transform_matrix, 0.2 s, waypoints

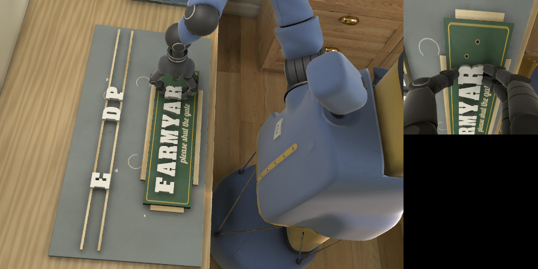R 492 -174 57, -2 0 -100, -100 0 2, 48, tips 0 -36 176, 15 35 178, -15 35 178. Base. Camera 525 627 1268, -10 -47 -88, -99 -5 13
matrix: -0.004 -1.000 -0.024 0.492 -1.000 0.004 0.000 -0.174 0.000 0.024 -1.000 0.057; gripper: 0.048; thumb: 0.000 -0.036 0.176; index: 0.015 0.035 0.178; middle: -0.015 0.035 0.178
base: 0.000 0.000 0.000

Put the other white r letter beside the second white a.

matrix: -0.014 -1.000 -0.021 0.493 -1.000 0.014 0.000 -0.174 0.000 0.021 -1.000 0.052; gripper: 0.034; thumb: 0.000 -0.031 0.175; index: 0.015 0.031 0.177; middle: -0.015 0.031 0.177
